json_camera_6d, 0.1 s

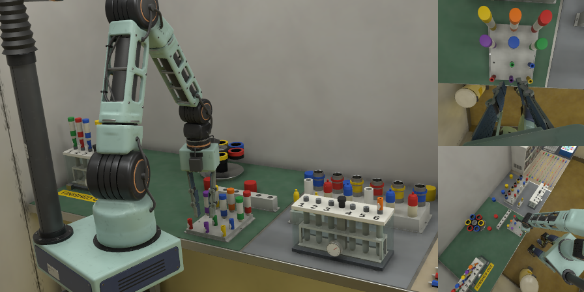R -40 173 1653, 7 95 32, 97 0 -24, 30. Base. Camera 1640, -7 -94 -32
{"arm": {"position": [-0.040, 0.173, 1.653], "rotation": [0.230, -0.323, 0.918, 0.971, 0.005, -0.241], "gripper": 0.030}, "base": [0.000, 0.000, 0.000]}

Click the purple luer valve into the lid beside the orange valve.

{"arm": {"position": [-0.040, 0.175, 1.654], "rotation": [0.233, -0.326, 0.916, 0.970, 0.007, -0.245], "gripper": 0.030}, "base": [0.000, 0.000, 0.000]}
